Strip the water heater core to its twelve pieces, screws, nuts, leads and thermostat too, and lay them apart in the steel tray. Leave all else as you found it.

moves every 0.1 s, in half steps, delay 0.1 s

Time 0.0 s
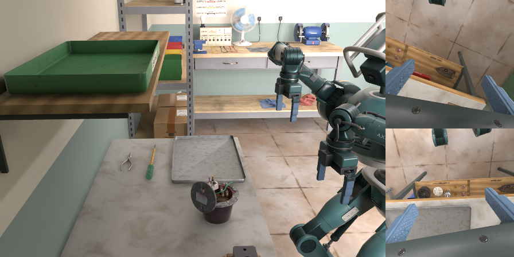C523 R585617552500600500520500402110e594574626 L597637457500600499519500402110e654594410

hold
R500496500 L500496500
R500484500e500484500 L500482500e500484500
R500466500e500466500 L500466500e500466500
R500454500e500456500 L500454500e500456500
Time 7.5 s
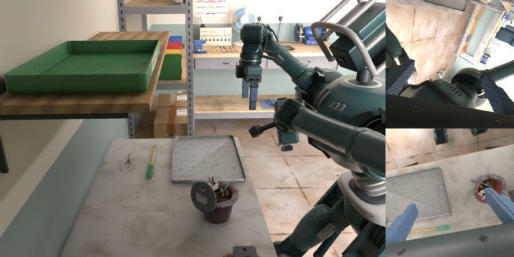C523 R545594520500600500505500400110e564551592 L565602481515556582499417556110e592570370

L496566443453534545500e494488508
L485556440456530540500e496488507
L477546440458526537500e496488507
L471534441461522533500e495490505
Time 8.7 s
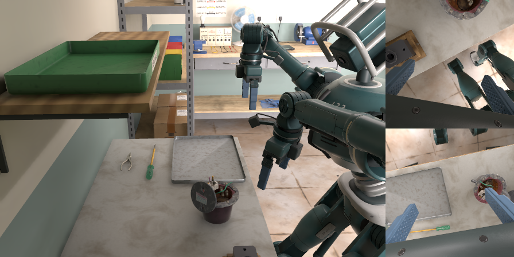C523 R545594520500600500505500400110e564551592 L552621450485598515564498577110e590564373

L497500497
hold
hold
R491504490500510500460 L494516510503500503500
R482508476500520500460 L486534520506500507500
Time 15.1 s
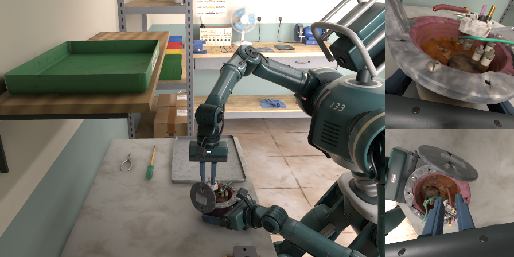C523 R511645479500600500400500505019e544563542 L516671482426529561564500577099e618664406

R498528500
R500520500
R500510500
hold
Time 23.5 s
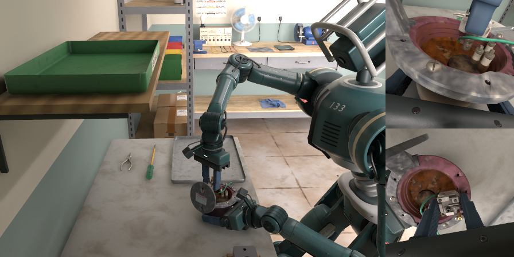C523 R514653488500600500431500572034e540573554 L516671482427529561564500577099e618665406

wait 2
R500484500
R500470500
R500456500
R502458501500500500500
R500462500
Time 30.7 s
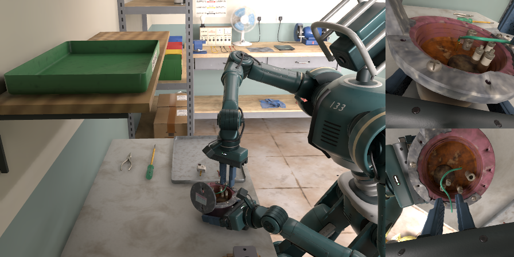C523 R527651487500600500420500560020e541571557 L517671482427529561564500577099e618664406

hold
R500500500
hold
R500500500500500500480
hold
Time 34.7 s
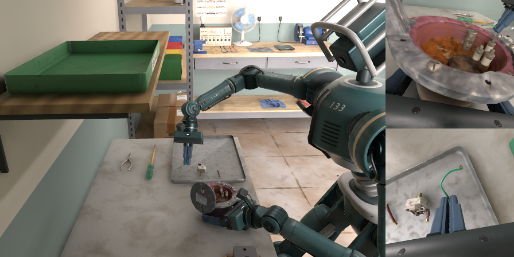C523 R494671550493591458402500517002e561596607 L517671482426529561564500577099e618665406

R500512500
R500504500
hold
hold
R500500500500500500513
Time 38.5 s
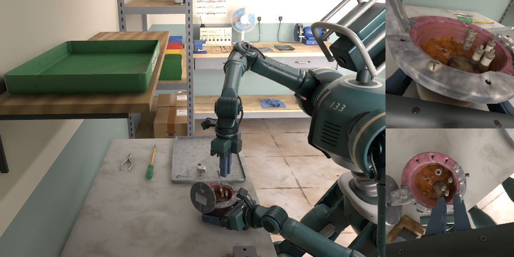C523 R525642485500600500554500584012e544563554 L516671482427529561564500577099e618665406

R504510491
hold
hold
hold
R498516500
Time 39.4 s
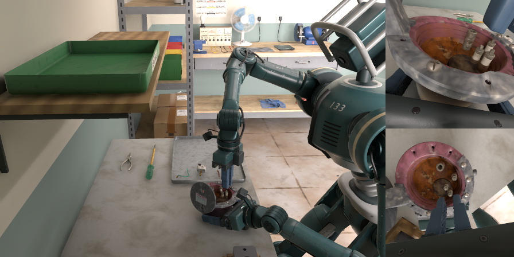C523 R526651482500600500554500584012e542568550 L517671482427529561564500577099e618665406

R500520500
R500510500
hold
hold
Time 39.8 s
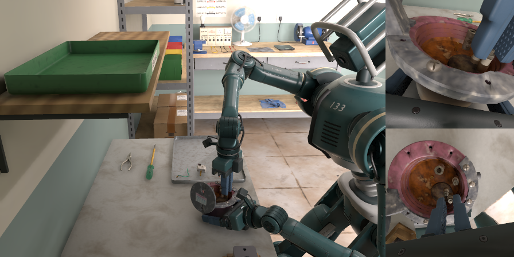C523 R526655482500600500554500584013e541569550 L517671482427529561564500577099e618665406

hold
R500500500
hold
R500502500
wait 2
R502500501500482500487
R502498501500460500500
R500498502500428500500
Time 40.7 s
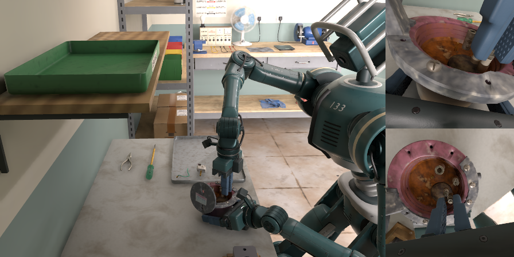C523 R526655482500600500549500587012e541570550 L517671482427529561564500577099e618665406

R500498502500398500500
R500498502500386500500e496514509
R500498502500392500500
R499498502500432500500
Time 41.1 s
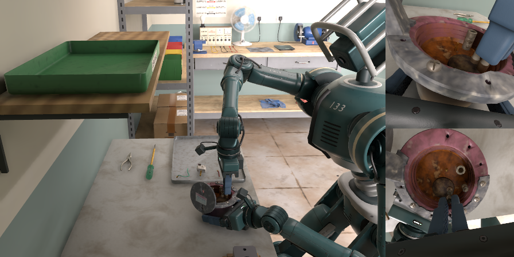C523 R526655482500600500472500596007e540574552 L517671482426529561564500577099e618665406

hold
R500498500500496500500
hold
R500498500500502500510
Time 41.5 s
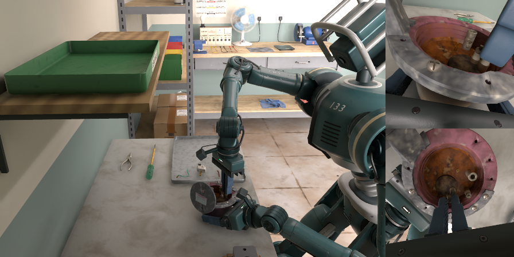C523 R526655483500600500453500588007e540574553 L516671482426529561564500577099e618665406

R500498500500518500505
R500500500500540500500
R500502498500572500500
R500500498500600500500
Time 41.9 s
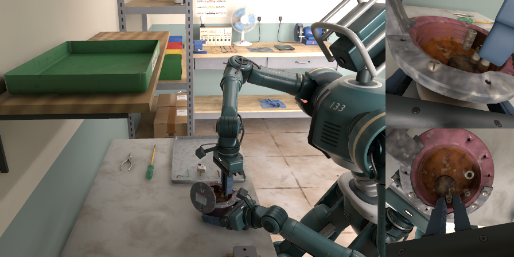C523 R526655483500600500467500594012e540574552 L516671482426529561564500577099e618665406

R500500498500614500500
R500500498500608500500e507476486
R500500498500566500500
R500500500500524500500
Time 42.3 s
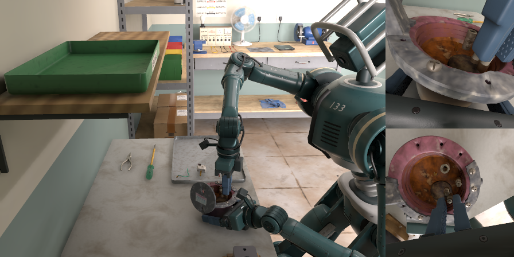C523 R526655482500600500550500587012e541569550 L516671482426529561564500577099e618664406

hold
R500500500
R500500500500496500494
R502500500500482500500
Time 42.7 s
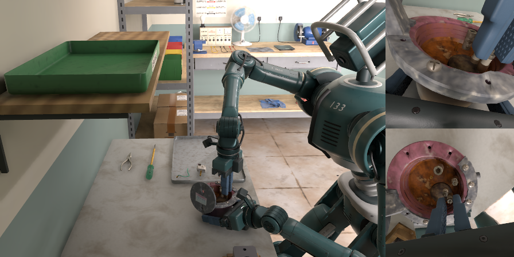C523 R526655482500600500554500584012e541569550 L516671482426529561564500577099e618664406

R502500500500460500500
R502498501500428500500
R500498502500398500500
R500500502500386500500
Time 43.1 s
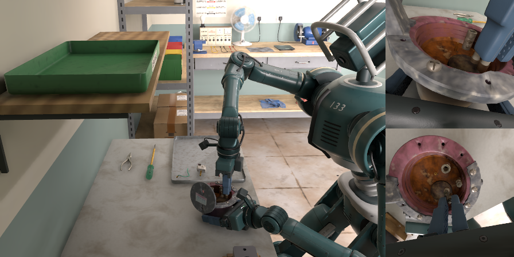C523 R526655482500600500525500597008e541571551 L517671482427529561564500577099e618664405

R499502502500392500500
R499502502500434500500
R500502502500476500500
hold
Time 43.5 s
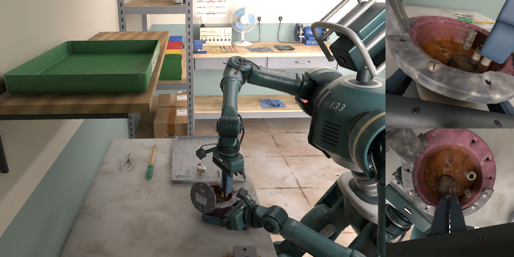C523 R526655482500600500455500589004e540575553 L517671482426529561564500577099e618664406

hold
R500502500500520500509
R500502500500542500500
R500502500502574500500e506480490
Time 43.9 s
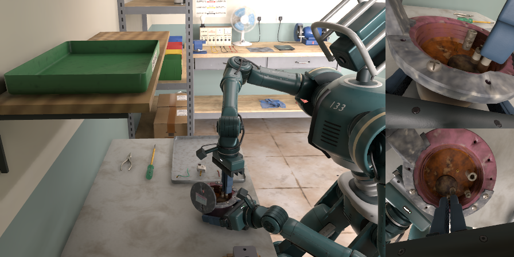C523 R526655482500600499458501591009e540575553 L517671482426529561564500577099e618664406

R500502500502602500500
R499500496500614500500
R499500496500608500500
R500500498500566500500
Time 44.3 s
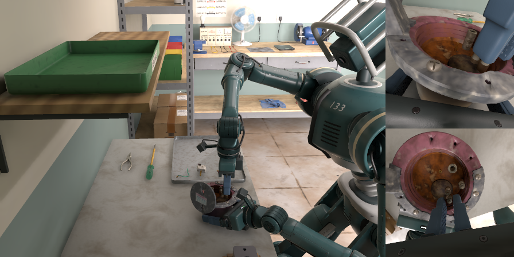C523 R526655482500600500526500597013e541571551 L517671482426529561564500577099e618664406

R500498500500524500500
hold
hold
R500500500500498500494
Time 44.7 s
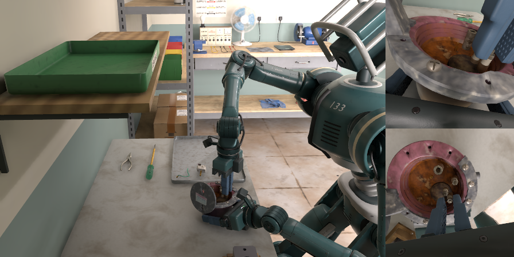C523 R526655482500600500554500584013e541569550 L517671482426529561564500577099e618664406

hold
hold
hold
R500500500498498500500
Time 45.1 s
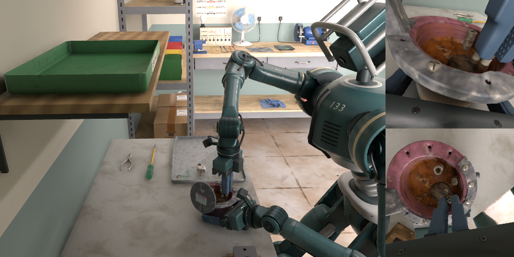C523 R526655482500600500553500585008e541569550 L517671482427529561564500577099e618664406

R500500500498482500497
R500500500500462500505
R500500502500428500500
R500500502500398500500
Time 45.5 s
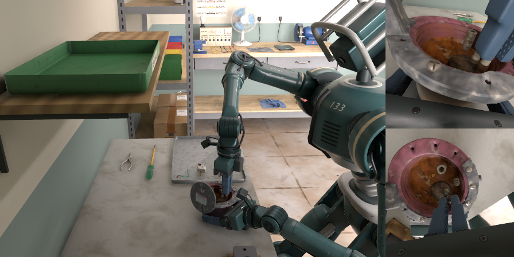C523 R526655482500600500540500592007e541570550 L517671482427529561564500577099e618664406

R500500502500386500500
R499500502500394500500
R499500502500434502500
R500502502500476502500
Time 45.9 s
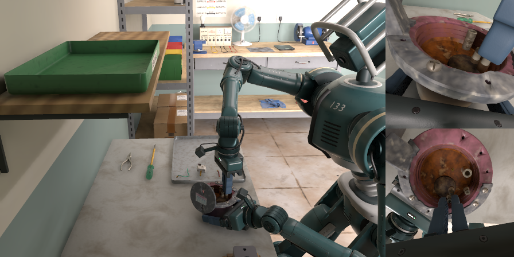C523 R526655482501600500463500593008e540574553 L517671482426529561564500577099e618664406

hold
R498500500
R498500500500504500510
R498500500500518500505e503490495
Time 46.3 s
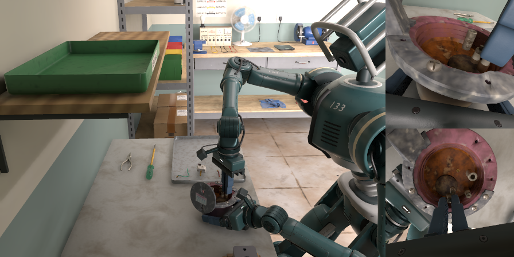C523 R526655483500600500453500588008e540575553 L516671482426529561564500577099e618665406

R500500500500538500500
R501500498500572500500
R501500496500602500500
R500498498500614500500
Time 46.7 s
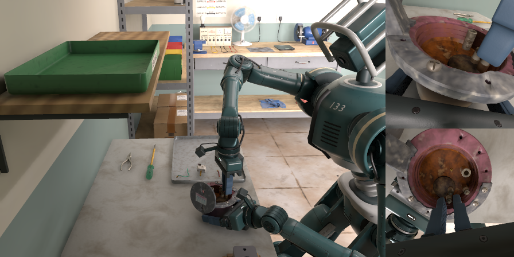C523 R526655482500600500483500599013e540573552 L517671482426529561564500577099e618665406

R500500498500608498500
R500500498500566498500
R500500500500522500500
R500500500
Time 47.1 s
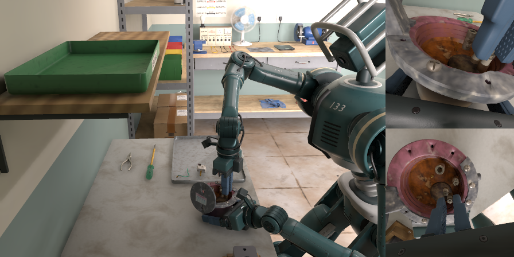C523 R526655482500600500553500585013e541569550 L517671482426529561564500577099e618665406

R500500500500500500500
R500500500500500500494
hold
hold
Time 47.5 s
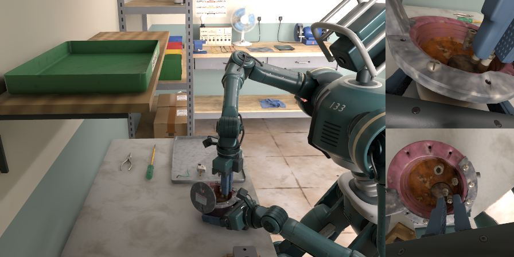C523 R526655482500600500553500585009e541569550 L517671482426529561564500577099e618665406

hold
R500500500500496500500
R502500500500482500497
R502500500500462500500
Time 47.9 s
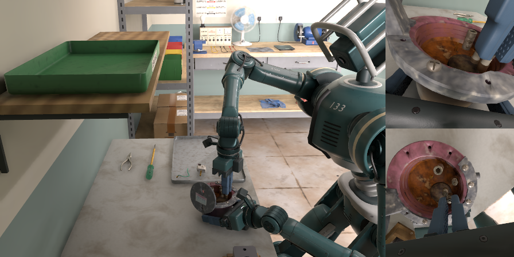C523 R526655482500600500551500586008e541570550 L516671482427529561564500577099e618665406

R500500502500428500500
R499500502500398500500
R499500502500386500500e496514507
R500500502500392500500
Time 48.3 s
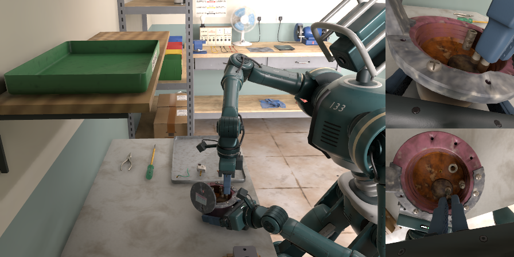C523 R526655482500600500503500600007e540573552 L517671482426529561564500577099e618665406

R500500502500434502500
R500500502500478500500
hold
R498500500500500500500
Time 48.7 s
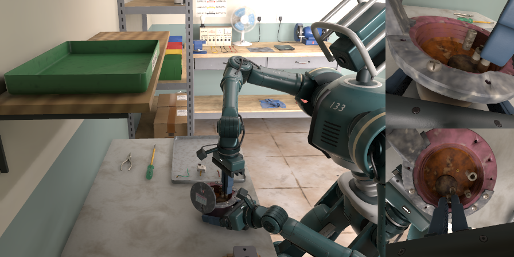C523 R526655483500600500453500588007e540574553 L517671482426529561564500577099e618665406

hold
R498500500500504500505
R500500500500518500500
R500500500500538500500
R500500498500572500500
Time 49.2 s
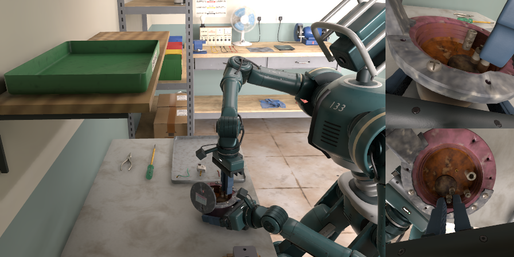C523 R526655483500600500462500593012e540574553 L516671482426529561564500577099e618665406

R499500496500602500500
R499500496500614500500
R500500498500608500500
R500500500500566500500
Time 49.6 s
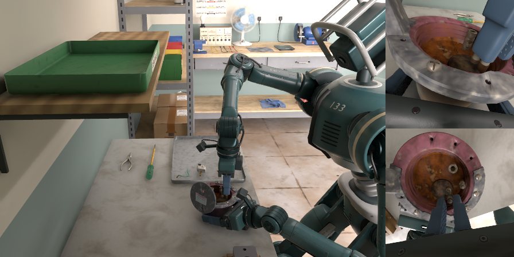C523 R526655482500600500526500596012e541571551 L516671482426529561564500577099e618665406

R502500500502522500500
hold
R500500500
hold
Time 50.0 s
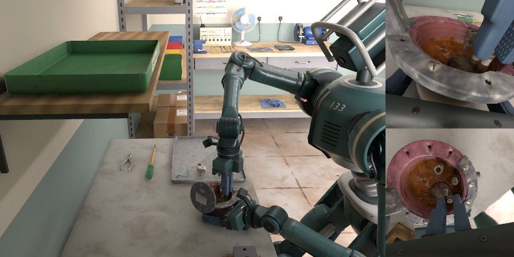C523 R526655482500600500553500585012e541570550 L516671482426529561564500577099e618665406

hold
hold
R500500502
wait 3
R500500500500500500494
hold
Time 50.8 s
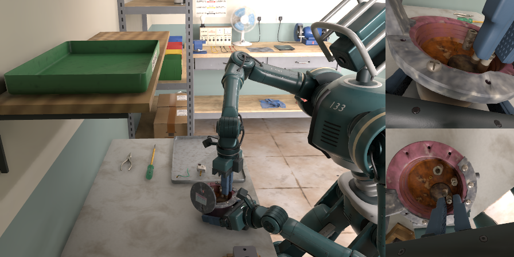C523 R526655482500600500553500585012e541570550 L516671482426529561564500577099e618665406

R502500500
hold
R502500500500490500500
R502500501500474500500
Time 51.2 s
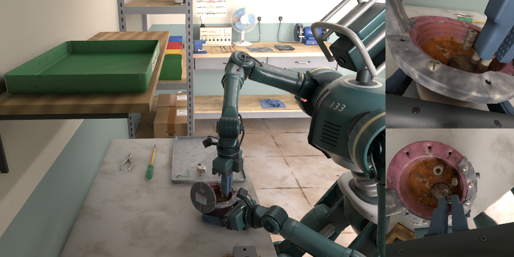C523 R526655482500600500553500585008e541570550 L517671482427529561564500577099e618665406

R502500501500446500500e500502506
R500500502500412500500
R501500504500390500500
R501500504500384500500
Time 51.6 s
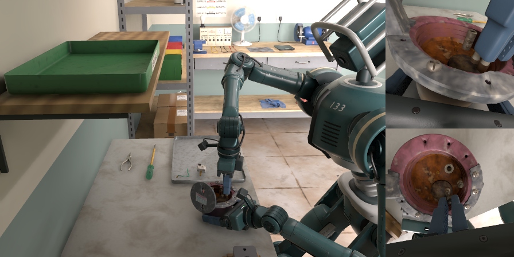C523 R526655482500600500515500599008e541571551 L517671482427529561564500577099e618665406

R501500504500410500500
R500500502502456500500
R499500502
hold
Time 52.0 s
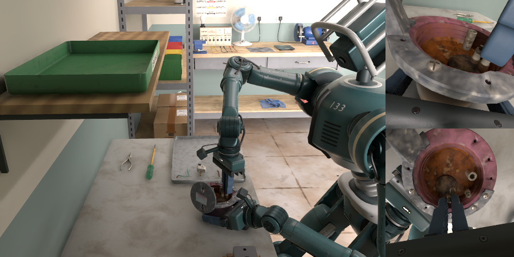C523 R527655483500600500453500588008e540575553 L517671483426529561564500577099e618665406

hold
R498500500500518500505
R498500500500540500500
R498500500500574500500
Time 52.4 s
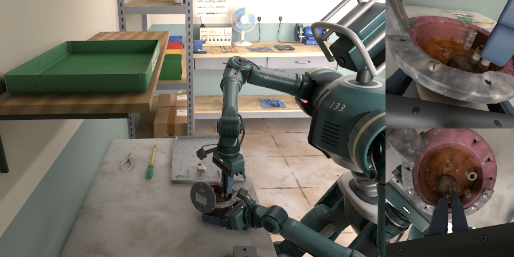C523 R527655483500600500458500591008e540575553 L517671483426529561564500577099e618665406

R501500498500602500500e506478490
R501500496500614500500
R500500498500608500500
R500500498500568498500
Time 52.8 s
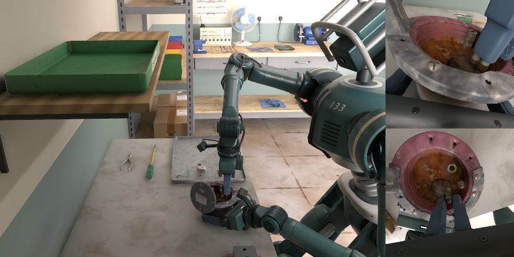C523 R526655482500600500526500597013e541571551 L517671482427529561564500577099e618664406

hold
R500500500
hold
R500500500500500500494
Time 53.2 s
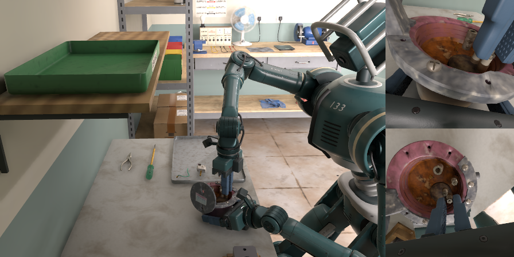C523 R526655482500600500553500585013e541570550 L517671482427529561564500577099e618664406

hold
hold
hold
R500500502500496500497
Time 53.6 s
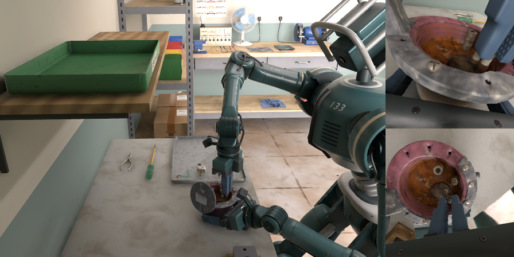C523 R526655482500600500553500585008e541570550 L517671482427529561564500577099e618664406

R500500502500482500500
R500500502500462500500
R500500502500428502500
R501500504500398502500
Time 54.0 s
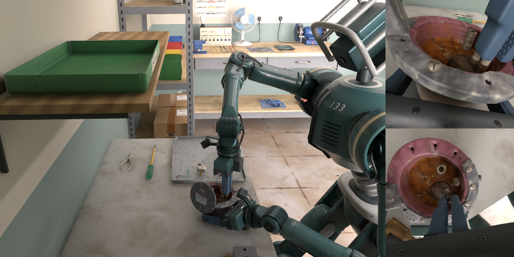C523 R526655482500600499540500592007e541571551 L517671482426529561564500577099e618664406

R501500504500386500500
R499500504500392500500e498510507
R499500502500434500500
R499500502502478500500
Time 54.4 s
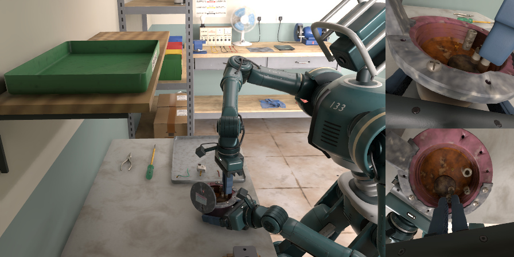C523 R526655483500600499457501590007e540574553 L517671483426529561564500577099e618665406

hold
hold
R500500502500518502505
R500500500500542502500
